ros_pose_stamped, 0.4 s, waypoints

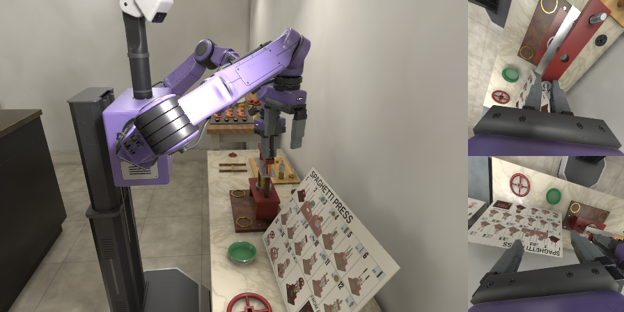R 438 -312 412, 0 0 -100, -41 91 0, 94. L 463 -102 271, 3 -8 -100, 95 32 0, 20. Base. Camera 229 -991 673, 12 90 -41, 99 -12 1
right_pose: {position: {x: 0.4384, y: -0.3121, z: 0.4117}, orientation: {x: 0.207, y: -0.978, z: 0.001, w: 0.001}}
right_gripper: {position: 0.0940}
left_pose: {position: {x: 0.4632, y: -0.1021, z: 0.2707}, orientation: {x: 0.583, y: 0.812, z: -0.023, w: 0.034}}
left_gripper: {position: 0.0203}
base: {forward: 0.0000, left: 0.0000, turn_left: 0.000}

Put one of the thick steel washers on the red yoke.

right_pose: {position: {x: 0.4384, y: -0.3123, z: 0.4118}, orientation: {x: 0.210, y: -0.978, z: 0.003, w: 0.000}}
left_pose: {position: {x: 0.4633, y: -0.1018, z: 0.2706}, orientation: {x: 0.583, y: 0.812, z: -0.023, w: 0.034}}
left_gripper: {position: 0.0323}
